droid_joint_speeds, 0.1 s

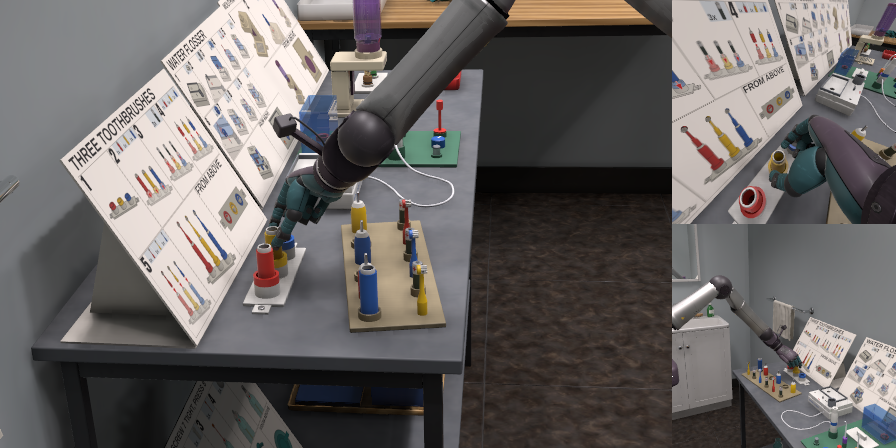R joints 12 60 9 76 97 -37 -22, 730 -160 70, 52 5 -85, 3 -100 -4, 24, tips 15 20 124, 16 74 126, 6 44 73, -10 41 63, -22 40 57. Torso joints 701. Base. Camera 817 1308 718, -11 -91 -40, -99 14 -5

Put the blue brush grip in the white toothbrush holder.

[-0.06, -0.29, -0.09, 0.52, -0.23, 0.09, 0.38, 0.76, 0.000, 0.000, 0.000, 0.000, 0.000, 0.000, 0.000, 0.000, 0.000, 0.000, 0.000, 0.000, 0.000, 0.000, 0.000, 0.000, 0.000, 0.000, 0.00]
